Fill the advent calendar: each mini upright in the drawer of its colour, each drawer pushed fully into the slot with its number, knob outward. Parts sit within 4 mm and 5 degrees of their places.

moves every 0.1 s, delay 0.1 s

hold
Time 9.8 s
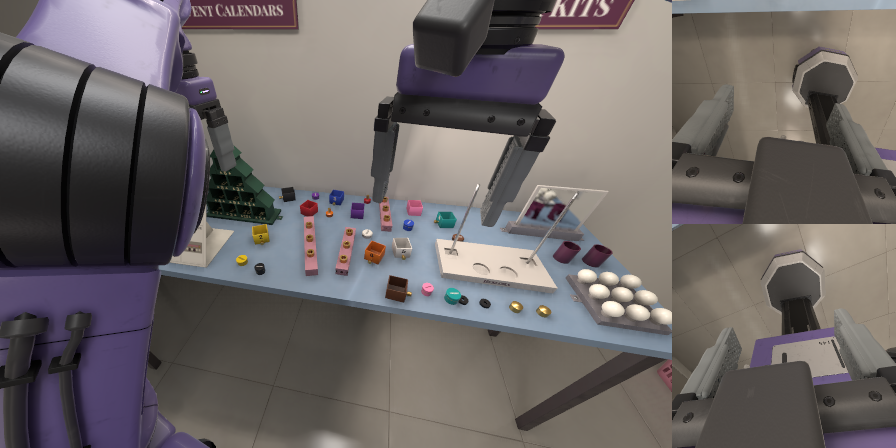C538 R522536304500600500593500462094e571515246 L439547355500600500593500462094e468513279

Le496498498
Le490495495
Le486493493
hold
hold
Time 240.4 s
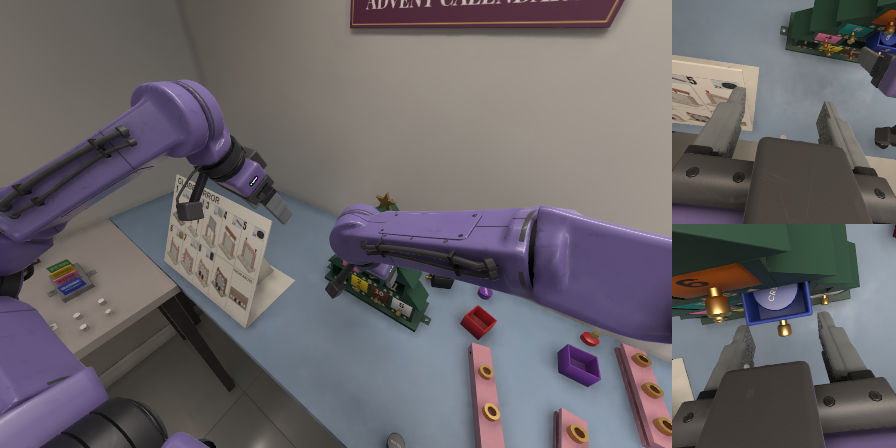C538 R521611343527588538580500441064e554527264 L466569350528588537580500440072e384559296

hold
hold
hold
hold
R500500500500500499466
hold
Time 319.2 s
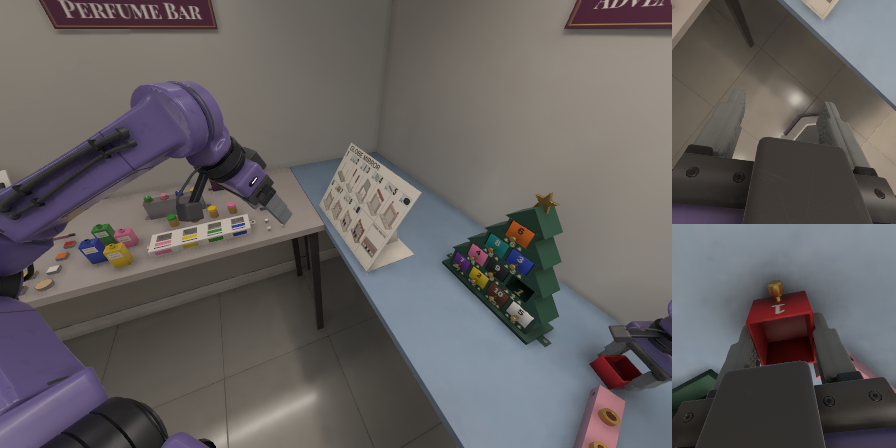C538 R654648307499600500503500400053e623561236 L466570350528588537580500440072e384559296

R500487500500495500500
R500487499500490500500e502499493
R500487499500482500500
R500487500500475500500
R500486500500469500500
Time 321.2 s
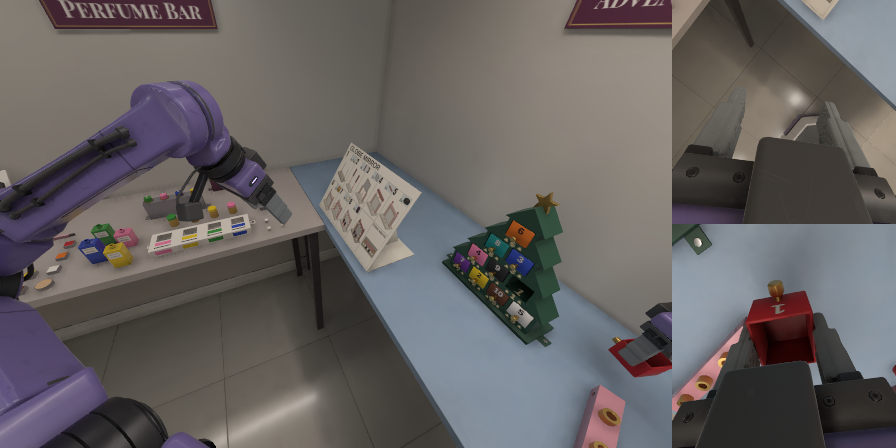C538 R653630307500600500598500520053e626562229 L466570350528588537580500440072e384559296

R500499501500463500500
R500501501500464500500
R501504501501464500500
R501506501501464500500
R501508501500464500500
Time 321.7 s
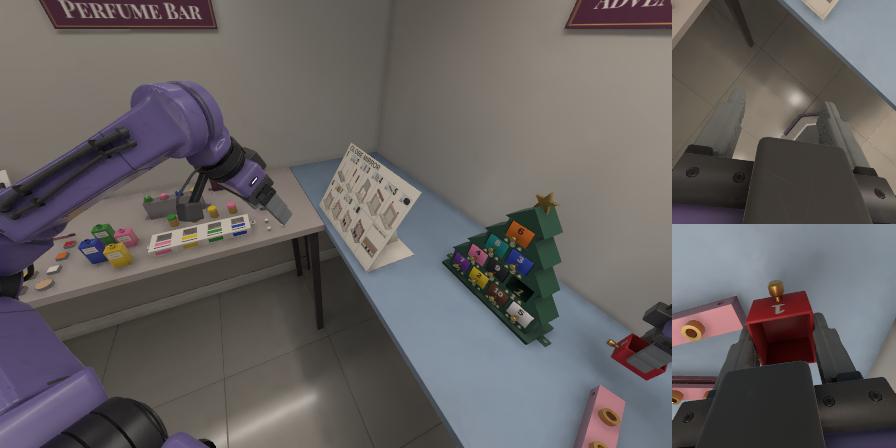C538 R653631308500600500575500566053e626564229 L466570350528588537580500440072e384559296

R501509501500464500500e501509500
R501511501500463499500e502511500
R502512501500463499500
R502514501500464500500
R502514500500464500500
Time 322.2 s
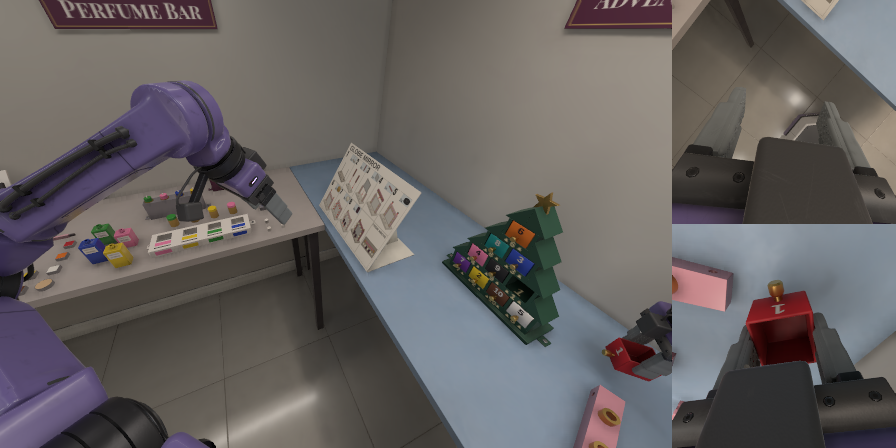C538 R654636308500600500531500595053e626568230 L466570350528588538580500440072e384559296

R502514501501465500500
R501513501501467500500
R502513500500470500500
R501511500500473500500
R501509501500476500500
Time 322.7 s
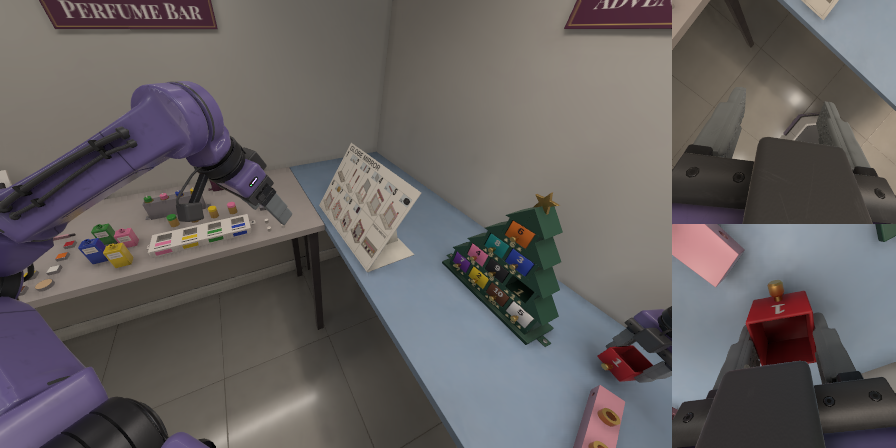C538 R655642308500600500485500599053e627571231 L466570350528588537580500440072e383559296

R501507501500479500500
R501506500500483500500
R500506500500487500500
R500510500e500507500
R500514500500496500500e500509500
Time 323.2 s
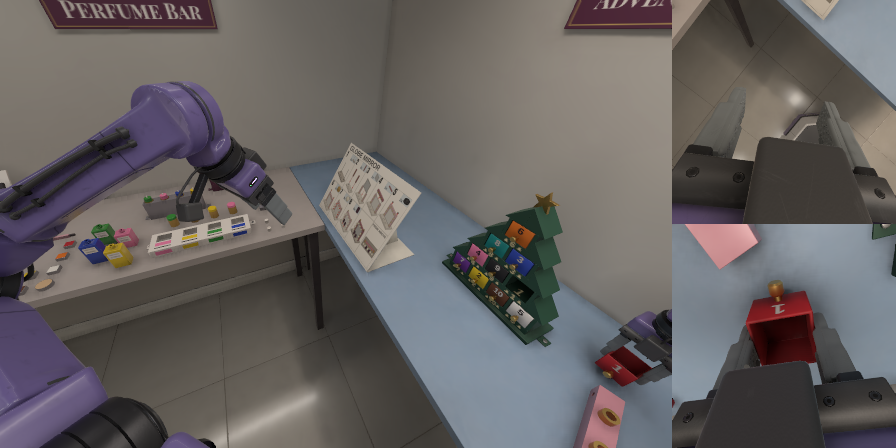C538 R655645309500600500462500593053e627572231 L466570350528588537580500440072e384559296

R500514500
R500511500
hold
hold
hold
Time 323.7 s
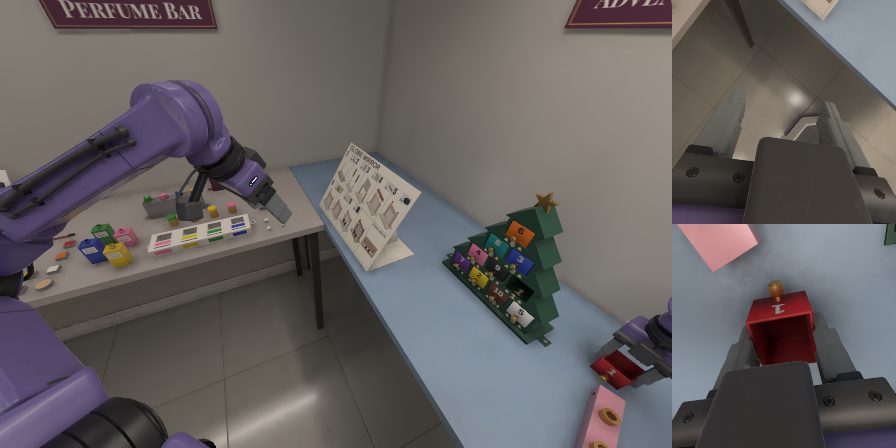C538 R655649309500600500461500592053e627574232 L466569350528588538580500440072e384559296

hold
R500500500500500500519
hold
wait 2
R500496500
R500489500
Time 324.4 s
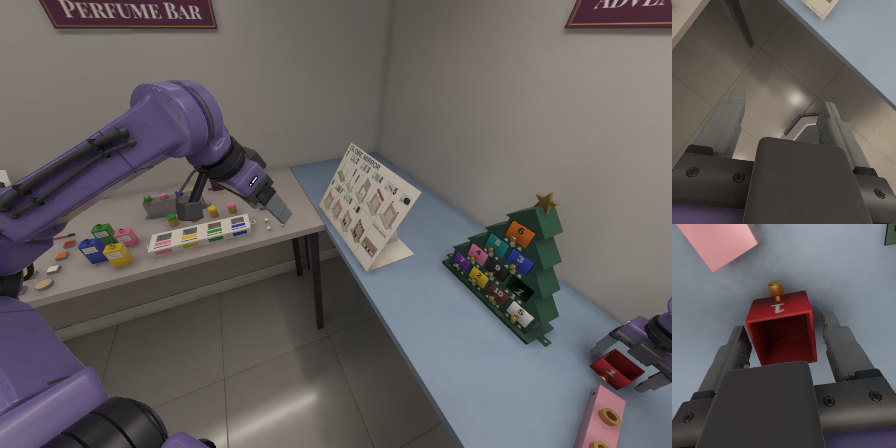C538 R655649309500600500461500592072e627574232 L466570350528588537580500440072e384559296

R500482499
R500479499
R499481500
hold
R500495500
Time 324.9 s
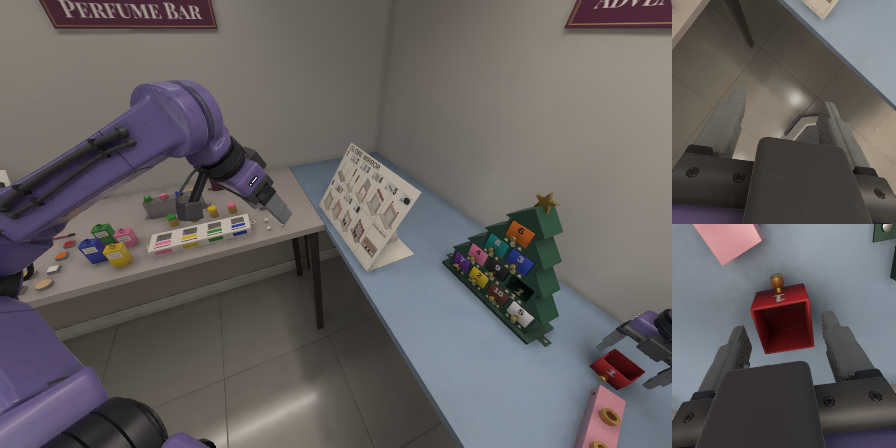C538 R655642309500600500461500592072e627572231 L466569350528588538580500440072e384559296

hold
hold
R502499498500503500472
R503497497500507500500
R506493494500514501500
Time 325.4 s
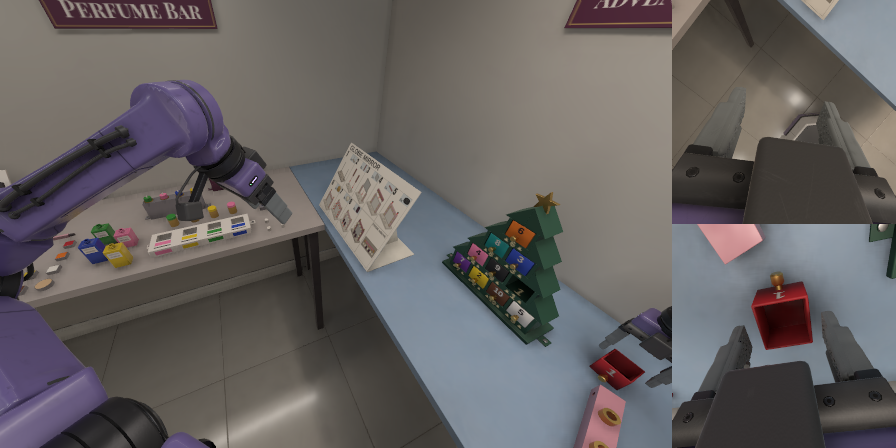C538 R655641308500600500462500593044e627571230 L466569350528588537580500440072e384559296

R509490491500521502500
R514487488500530503500
R517485485500536503500
R519484483500541503500
R519484482500542504500e502497488
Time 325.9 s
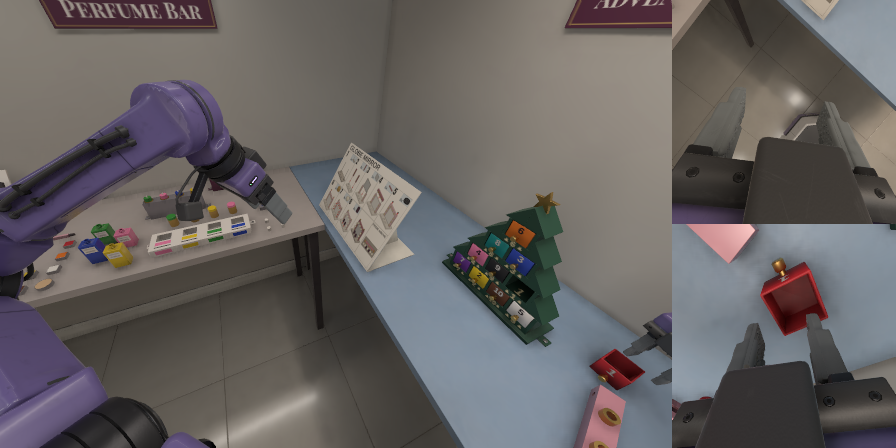C538 R660636304497600501499499600044e627569227 L466570350528588537580500440072e384559296

R520486481500543504500
R521489480501544504500
R523493478501544503500
R524496476502544503500
R526500474502543503500
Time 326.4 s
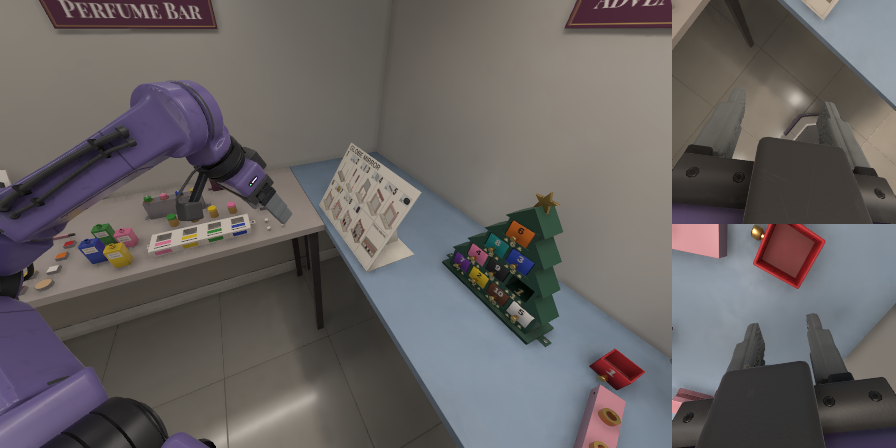C538 R669632296493600505558500582044e628568221 L466570350528588537580500440072e384559296

R527504473503543503500
R529507472503543502500
R530509472503544501500
R531509471503544501500e502509480
R532509472504544501500
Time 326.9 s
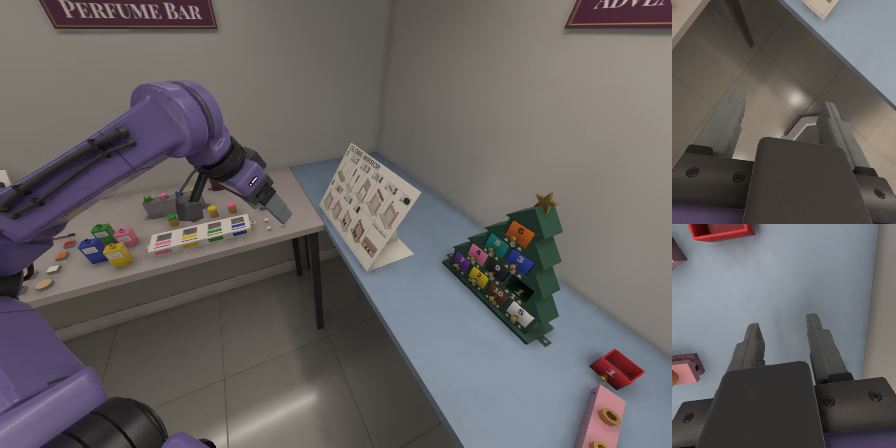C538 R681634284496599513595500532044e629570213 L466570350528588537580500440072e384559296

R533508472504543500500
R534506473504543500500
R534505474504543499500
R534503475503544499500
R533502476503543498500
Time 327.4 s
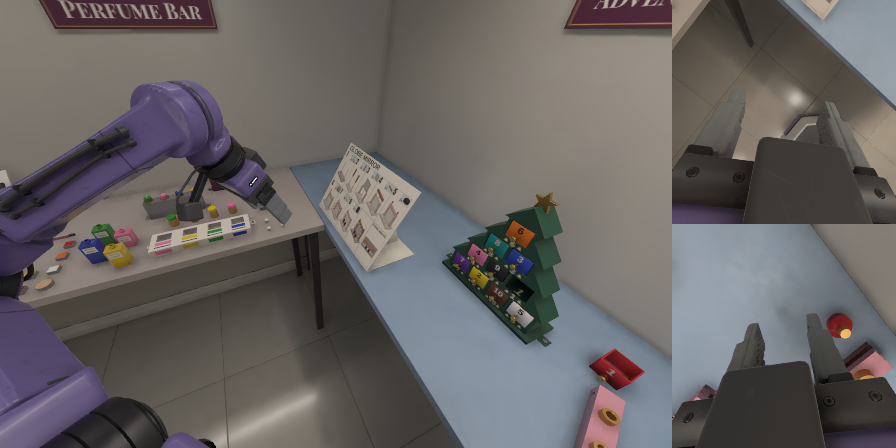C538 R695637273506598519595500470044e629572207 L466570350528588537580500440072e383559296

R532501478503540498500
R527501482503535498500
R521501486502529498500
R513502491501520498500
R507503495500512499500
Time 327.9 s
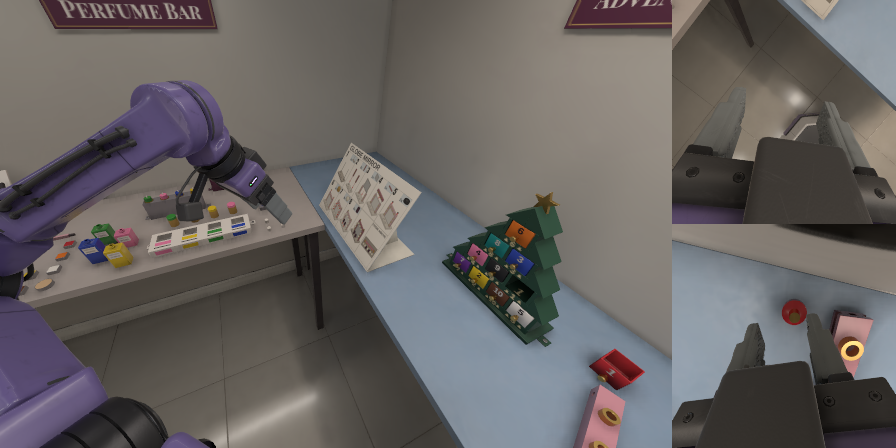C538 R706637265517597516567501426044e629572208 L466570350528588538580500440072e383559296

hold
hold
hold
hold
R500505500
R500511501
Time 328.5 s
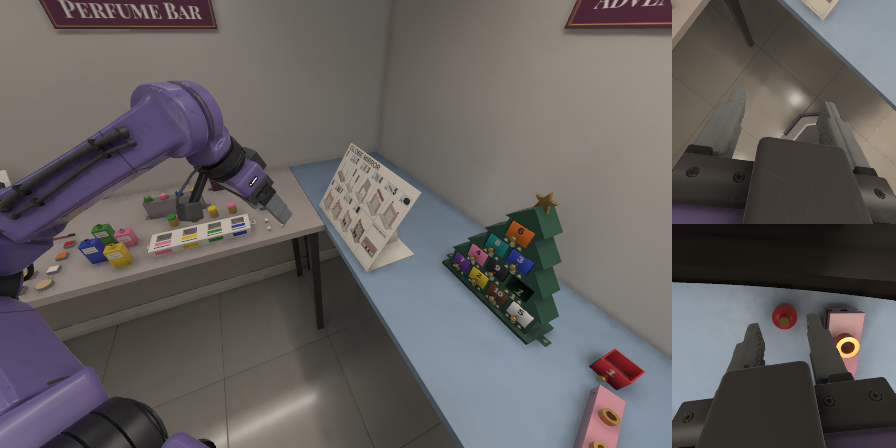C538 R707638264519597515562500421044e629572208 L466570350528588538580500440072e384559296

R500520501
R500526501
R500524501
R500518500
hold
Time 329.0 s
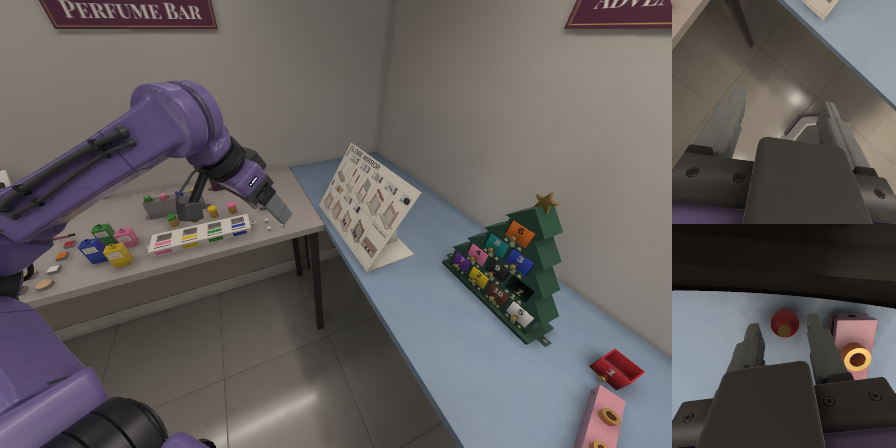C538 R707647265519597515562500421044e629574211 L466570350528588537580500440072e383559296

hold
R500501500
hold
hold
hold
R500500500500500500466
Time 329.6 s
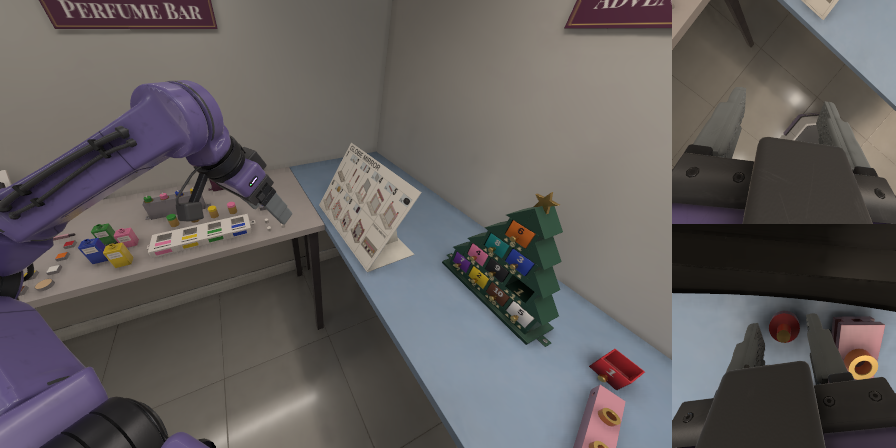C538 R707648265519597515562500421044e629574211 L466570350528588537580500440072e383559296

hold
hold
hold
R500497500
R499491500
R497486502
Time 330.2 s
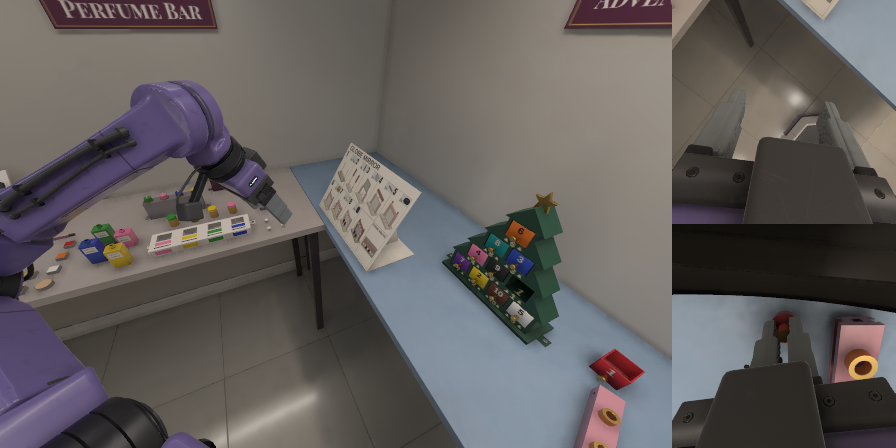C538 R707648265519597515562500421012e629574211 L466570350528588537580500440072e383559296

R492483506500501500500
R484480513500503500500e498497486
R473476523500504500500
R464474531500505500500
R457473538500506500500
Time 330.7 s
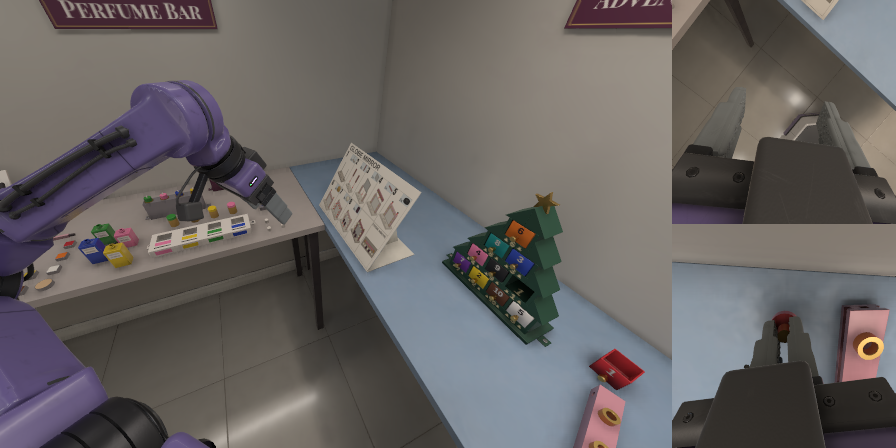C538 R701640270519597514559500419012e629572206 L466570350528588537580500440072e383559296

R452476542500507500500
R449480545500507500500
R447487545500506500500
R446492545500506500500
R445497545501506500500e499488521
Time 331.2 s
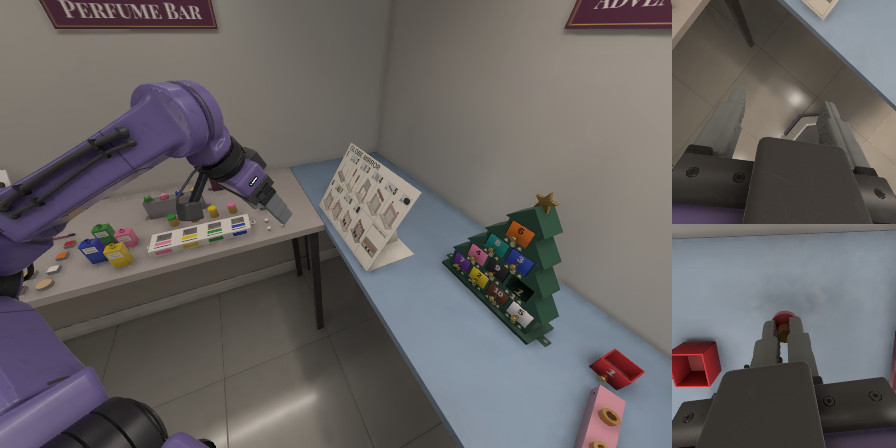C538 R681632287521597512552499414012e629567209 L466570350528588537580500440072e384559296

R445499545501507501500e498487527
R448502543500507501500e497489531
R453503538500507501500e496489531
R463505529500506500500e496491526
R475507519501505500500
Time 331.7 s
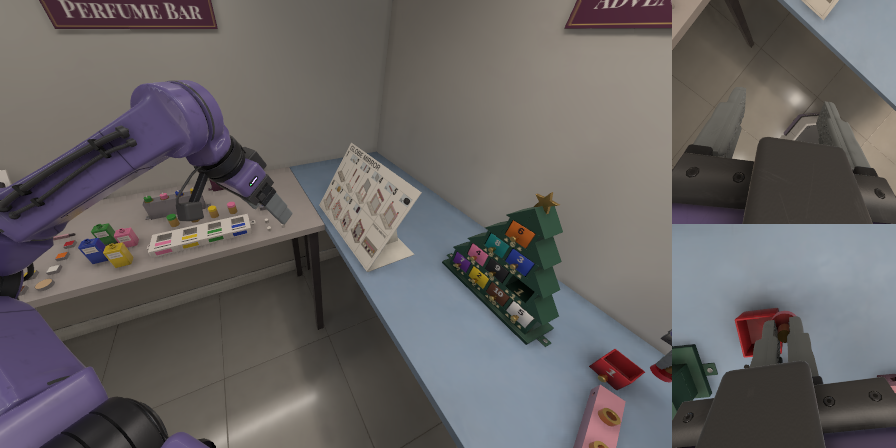C538 R660632305522597510543500410012e627562220 L466570350528588538580500440072e384559296

R487507510
hold
hold
hold
hold
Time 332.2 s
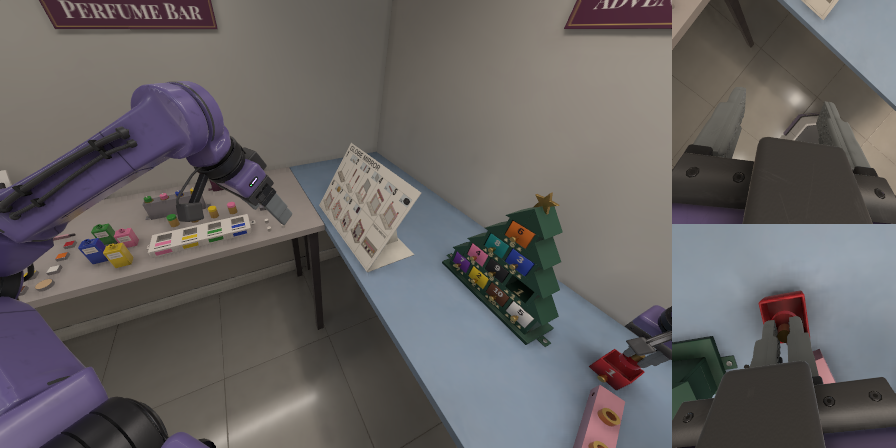C538 R655634309523597510540500408012e627562223 L466570350528588537580500440072e383559296

R499504500
R499510500
R499519500
R500526500
R500528500
R500526500
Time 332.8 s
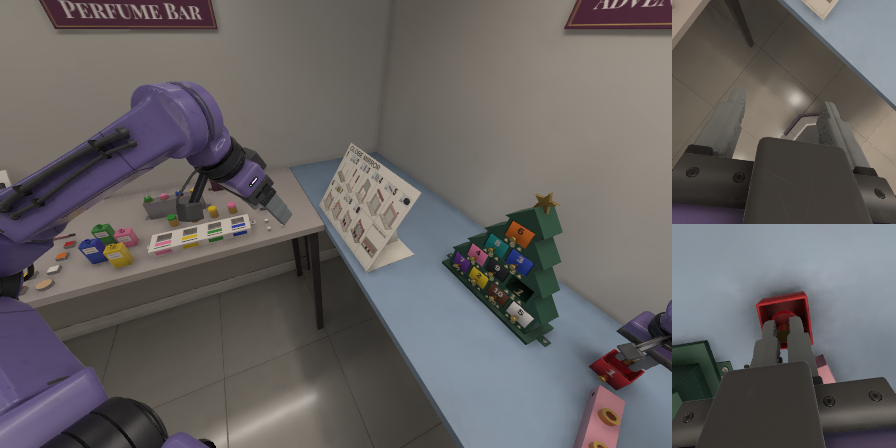C538 R655642309522597510540500408012e627564224 L466570350528588537580500440072e383559296

R500519499
R500513500
hold
hold
hold
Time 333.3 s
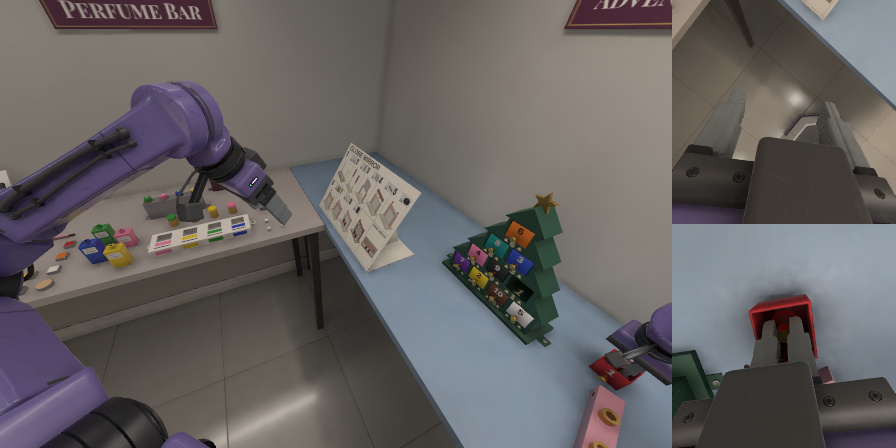C538 R655647309523597510540500408012e627565226 L466570350528588537580500440072e384559296

hold
R500500499500500500509
hold
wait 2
R500497500
R500491500
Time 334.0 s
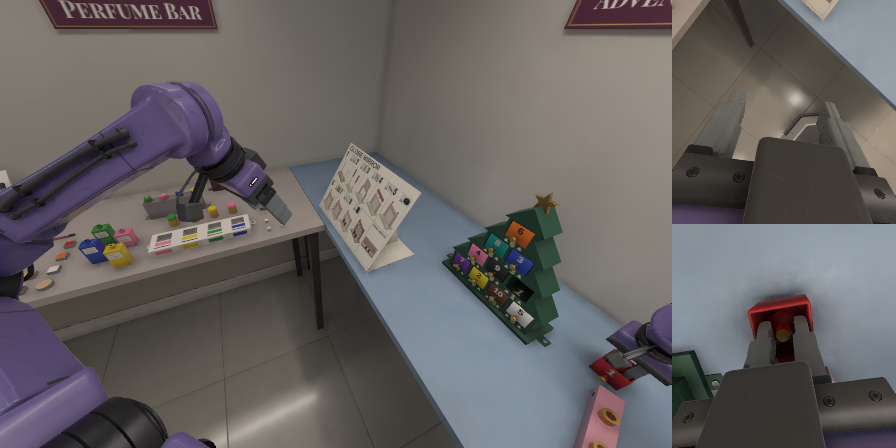C538 R655647308523597510540500408021e627565226 L466570350528588537580500440072e384559296

R500486500
R500484500
R500486500
hold
R500496500
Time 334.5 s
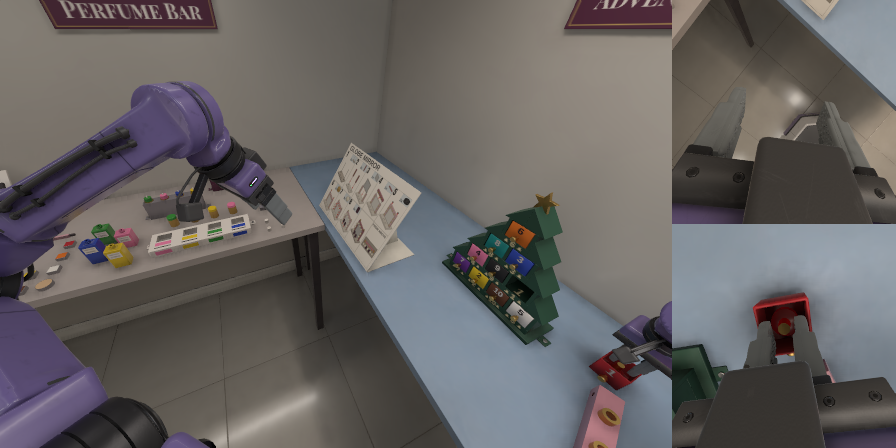C538 R655642309523597510540500408021e627563224 L466570350528588537580500440072e384559296

hold
hold
R499500499500500499540
R497499499501500497540e501502495
R495497498503500493540e502502490
R493496497504500490540
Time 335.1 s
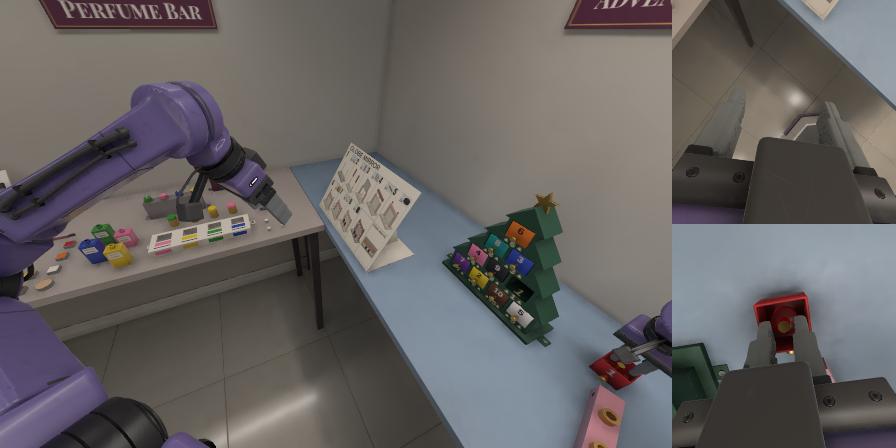C538 R654641308526596511540500408021e627563223 L466570350528588537580500440072e384559296

R492496496505500487540
R491499496506500487540
R493504497505500489521
R495509498504500492500
R497516499502500495500
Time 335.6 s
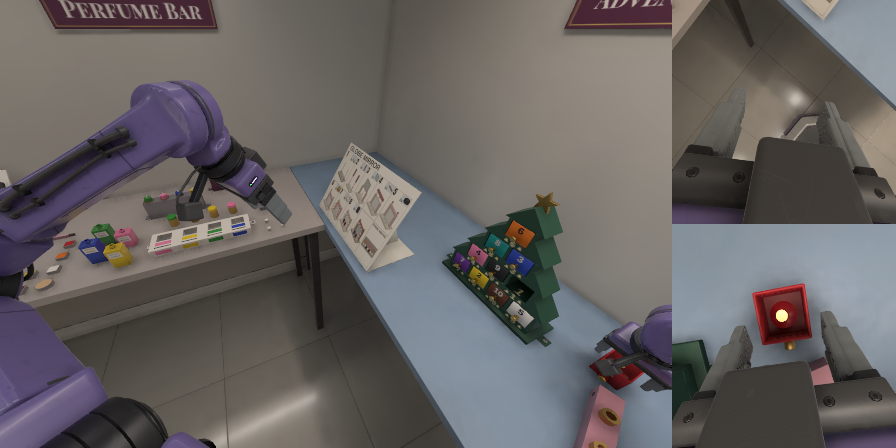C538 R651641307541590518540500408072e628563218 L466570350528588537580500440072e384559296

R498521500
R499521500
R500516500
R500509500
hold
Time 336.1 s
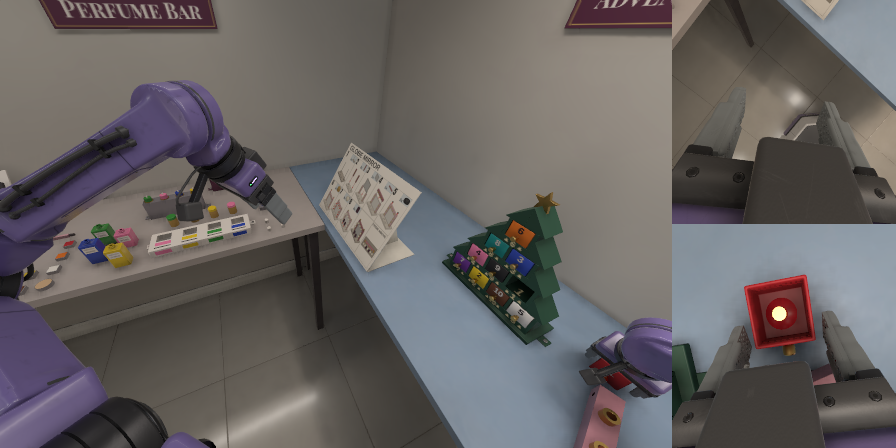C538 R651648307543588518539500408072e628565220 L466570350528588537580500440072e384559296

hold
R500500500
hold
hold
R500500500500500500478
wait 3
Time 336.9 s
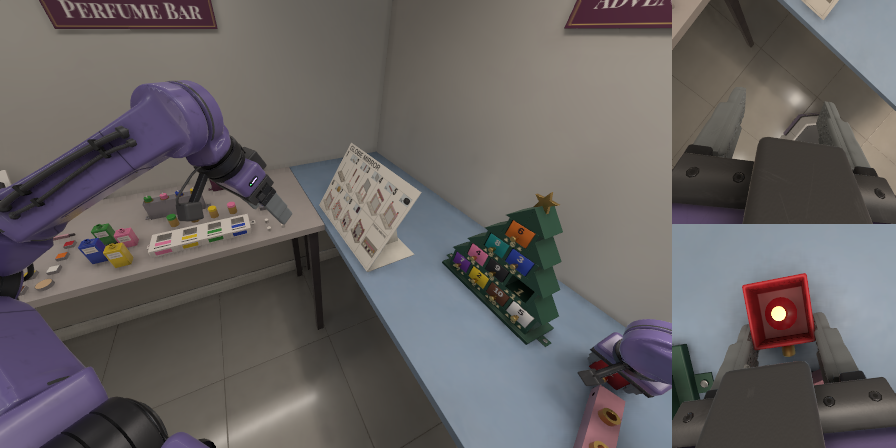C538 R651649307543588518539500408053e628565221 L466570350528588537580500440072e384559296

R500497500
R500492500
R500486500
R499482500
R497480500
R494480500e500497493
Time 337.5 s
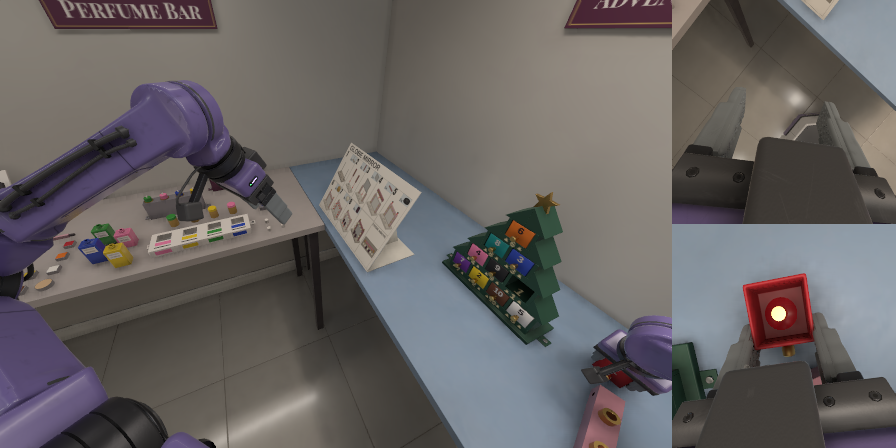C538 R651644307543588518540500408053e628563219 L466570350528588537580500440072e384559296

R490481500e500497493
R487483500e500498495
R483485500
R480487500
R477487501
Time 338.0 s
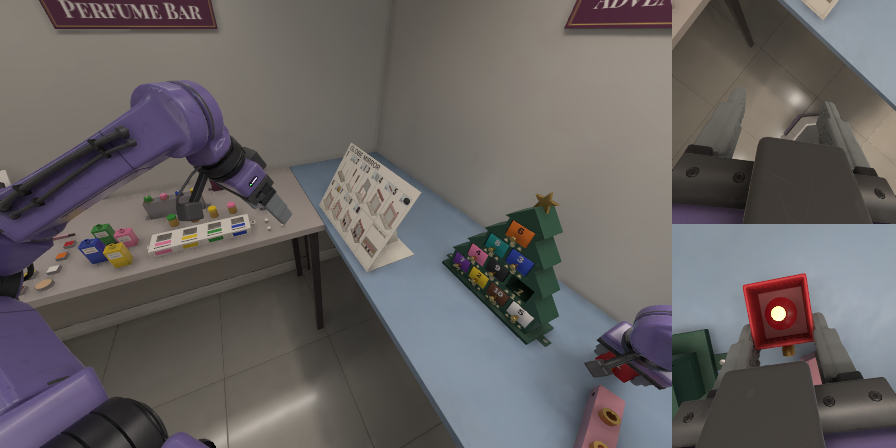C538 R646637307543589518540500408053e627562217 L466570350528588537580500440072e384559296

R473489501
R470491502
R466492502
R462494502
R458494503e495489514
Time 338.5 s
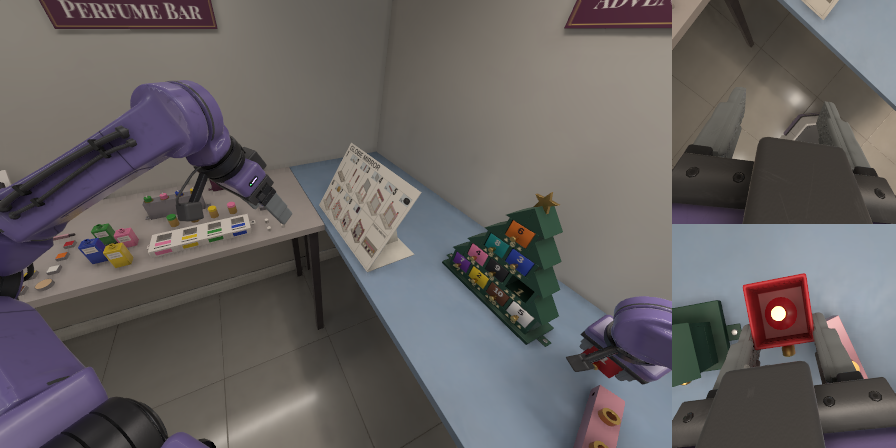C538 R634633307543588518539500408053e626558220 L466570350528588537580500440072e384559296

R455496504e494489518
R453496506
R451497509
R449497512
R450497519e481483539
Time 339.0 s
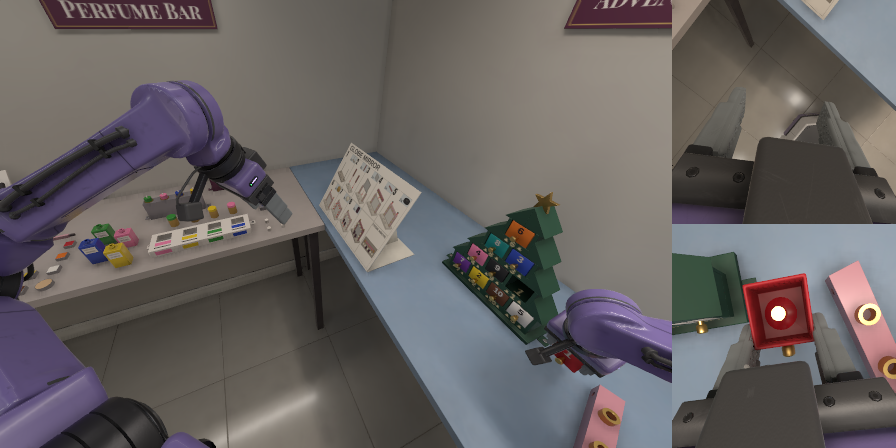C538 R615631310543588518539500408053e622551230 L466570350528588538580500440072e383559296

R452496525e477486543
R458494535e474489546
R466490546e471493547
R476487554e471498545
R487487555e474503539
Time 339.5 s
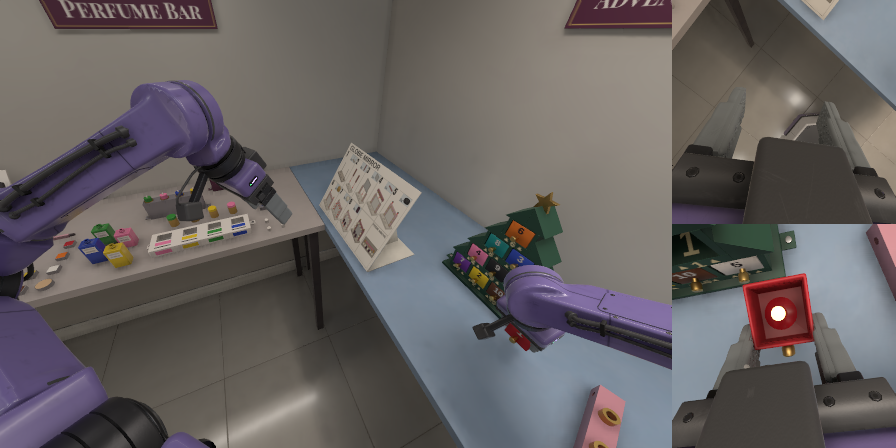C538 R597629323543588518539499408053e611547249 L466570350528588538580500440072e384559296

R498489547e481506529
R507492533501500500500
R510495519
hold
hold
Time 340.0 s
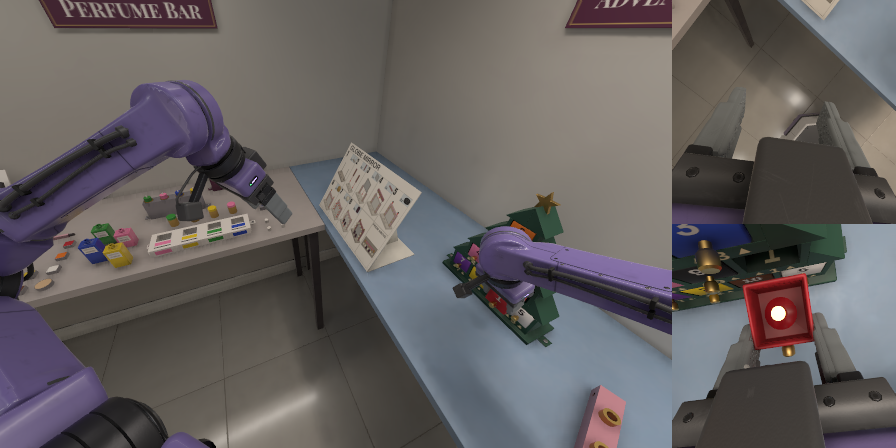C538 R597625339543589518539500408053e606549257 L466570350528588538580500440072e384559296

hold
hold
hold
R502499500
R504499501
R506499502
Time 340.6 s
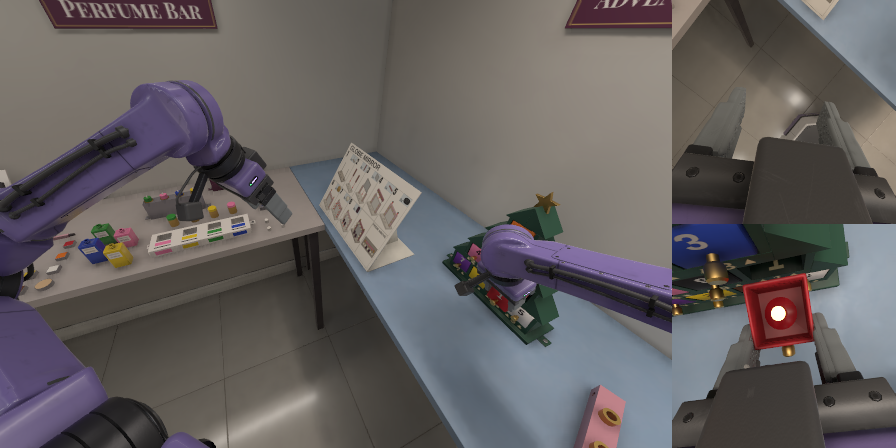C538 R598625339543588518539500408053e606549257 L466570350528588537580500440072e384559296

R506500503
R506500503
R507500503
R507500503
R507500503
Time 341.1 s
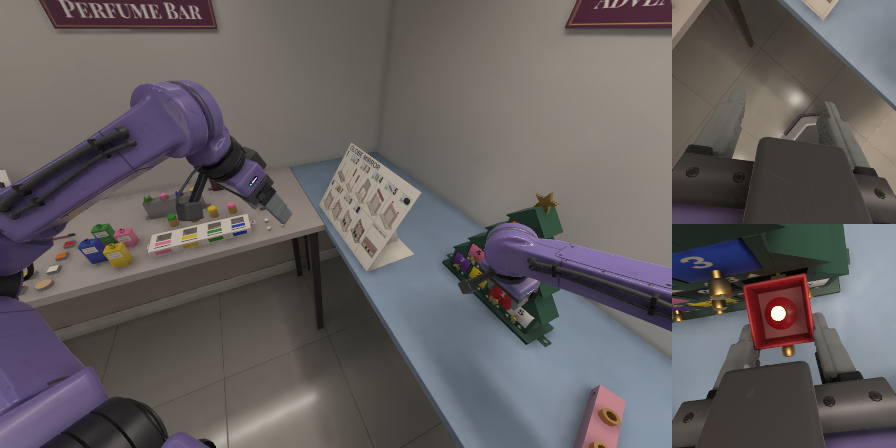C538 R600625340543588518539500408053e606549257 L466570350528588537580500440072e384559296

R507500502
R507500502
R507500503
R507500503
R507500503
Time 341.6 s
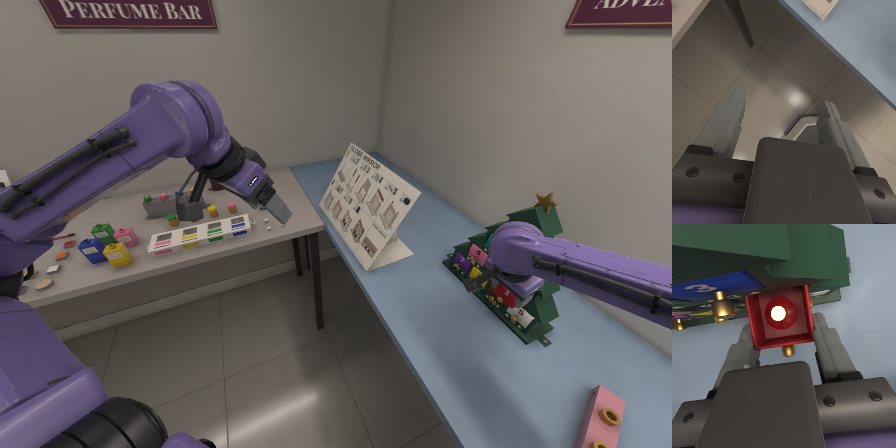C538 R603625342543588518539500408053e607550257 L466570350528588537580500440072e384559296

R507500503
R507500503
R507499503
R507499503
R507499502e503505500
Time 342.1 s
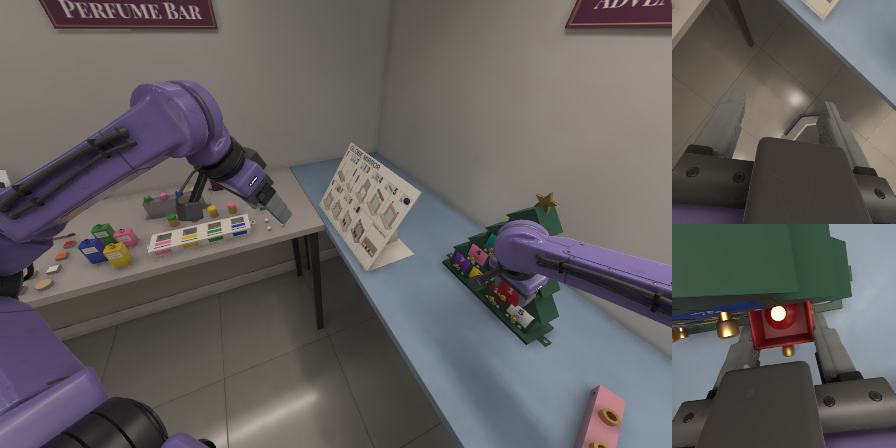C538 R606625343543588518539500408053e607551257 L466570350528588537580500440072e384559296

R506500502
hold
hold
hold
R500499500500500500511
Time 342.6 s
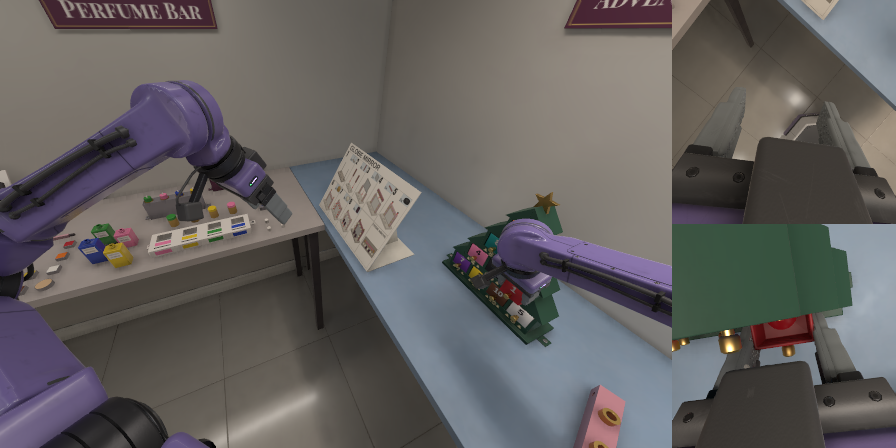C538 R608625344543588518539500408053e608552257 L466570350528588538580500440072e384559296

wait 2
R500500500
hold
R497501499
R493502497
R487504494
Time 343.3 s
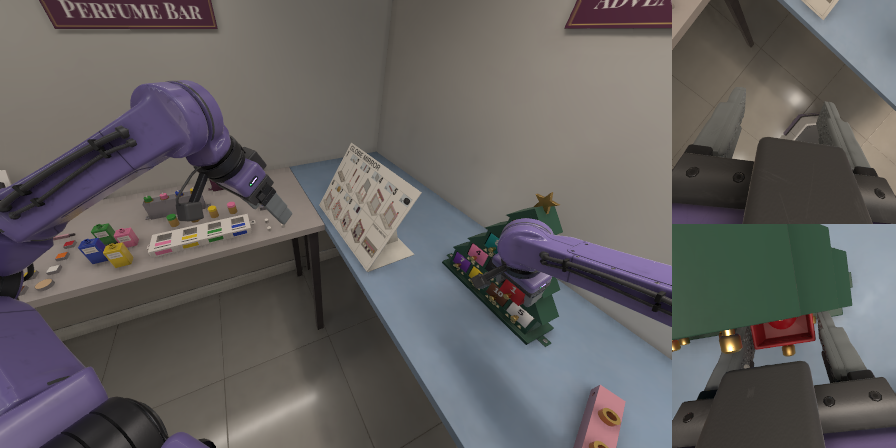C538 R607625344543588518539500408064e608552257 L466570350528588537580500440072e384559296

R482506492
R482506492
R485504494
R492502496
R496501498
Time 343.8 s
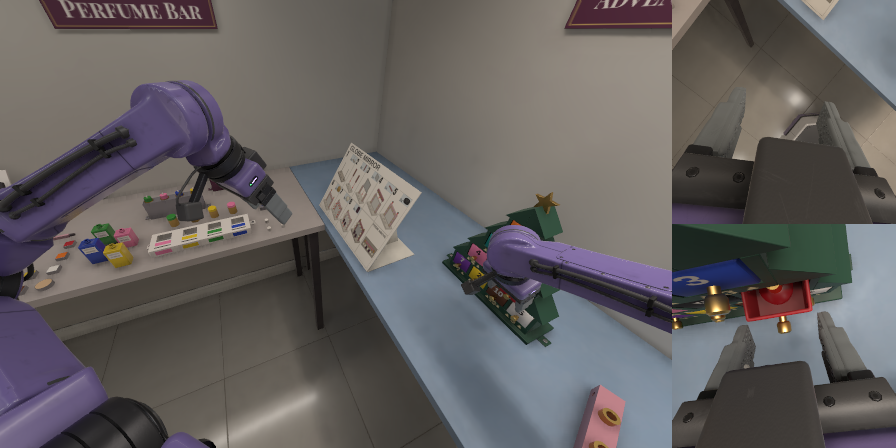C538 R601627341543588518539500408064e607550257 L466570350528588537580500440072e384559296

hold
hold
hold
R500500500500500500466
hold
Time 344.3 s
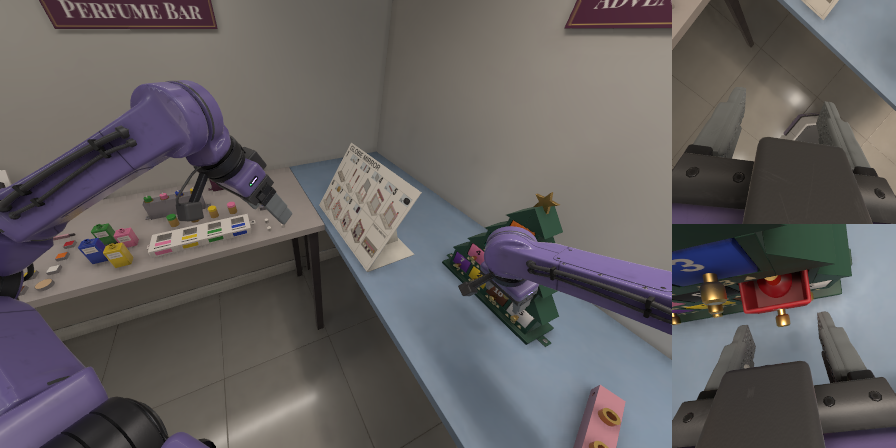C538 R600627341543588518539500408049e606550257 L466570350528588537580500440072e384559296

hold
hold
R502500500
R505500502
R508500503
R510500504
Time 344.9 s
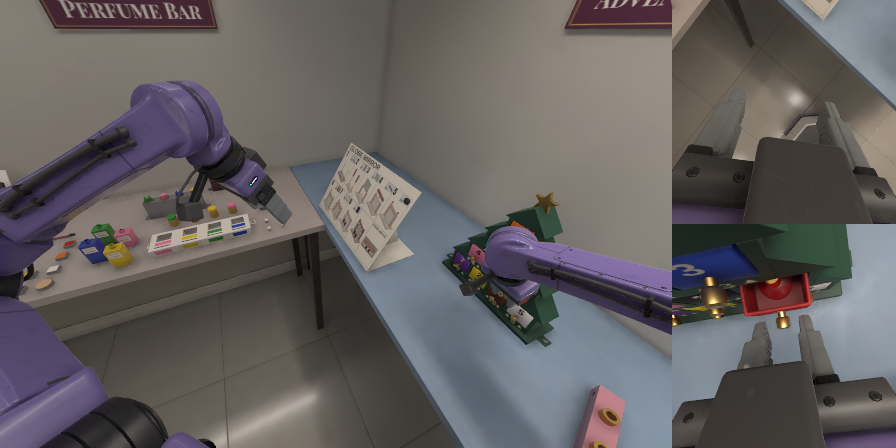C538 R602627341543588518539500408030e607551257 L466570350528588537580500440072e384559296

R510500504
R511499504
R511500504
R511500504e503506500
R509500504e503506500
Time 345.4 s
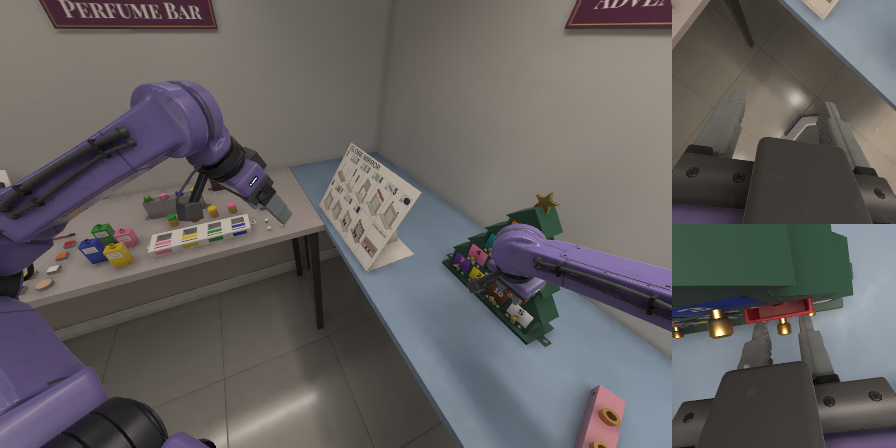C538 R606627343543588518539500408030e607552257 L466570350528588537580500440072e384559296

R507500504
R505500502
hold
R499499499
R495500498
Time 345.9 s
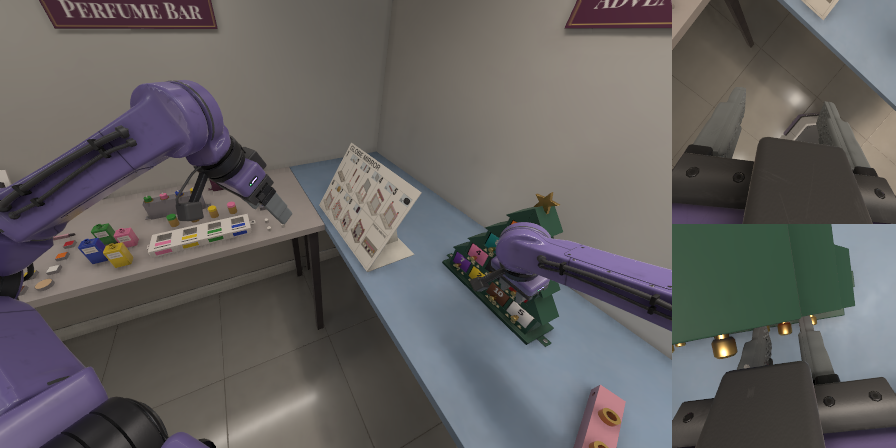C538 R608627344543588518539500408030e608553257 L466570350528588538580500440072e384559296

R490500496
R485500494
R485500494
R490500495
hold
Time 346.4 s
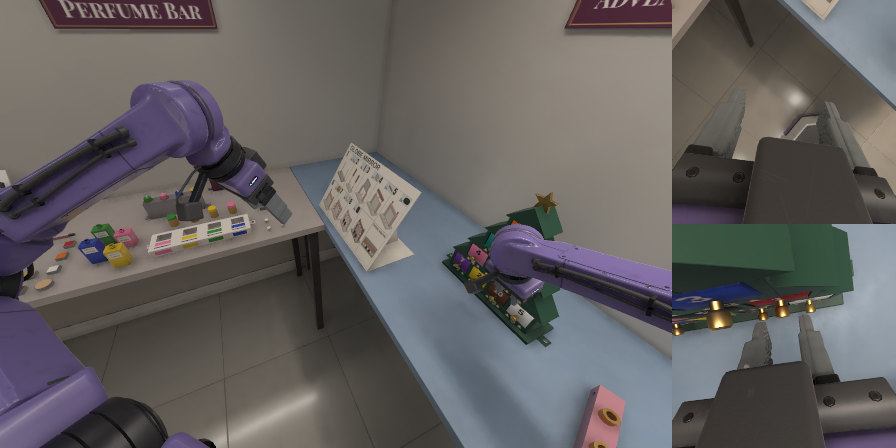C538 R603627342543588518539500408030e607551257 L466570350528588537580500440072e384559296

R499500499
hold
hold
R494497498
R486495497
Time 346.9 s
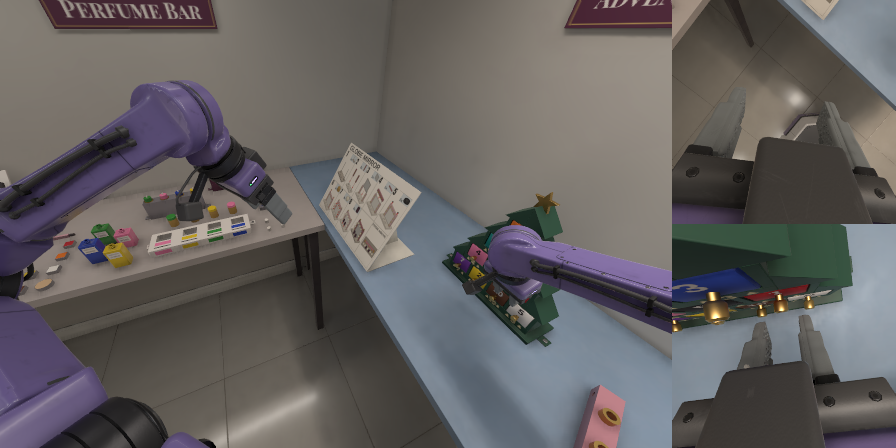C538 R603627341543588518539500408030e607551257 L466570350528588537580500440072e384559296

R475492498500496502500e498496500
R466490501500491506500
R456487508502483511500
R449485517504476516500e507507496
R446485527508470519500e511515496
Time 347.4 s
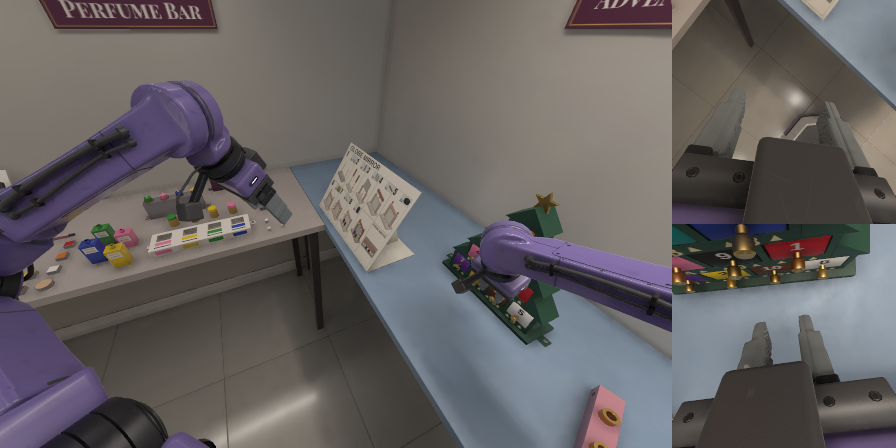C538 R588623343530592526553506415030e607550256 L466570350528588537580500440072e384559296

R447485534513466521500e515524496
R451485539519465520500e517529495
R455484541524465518500e516533496
R459485542528466515500e514536497
R463485542531467513500e511539499
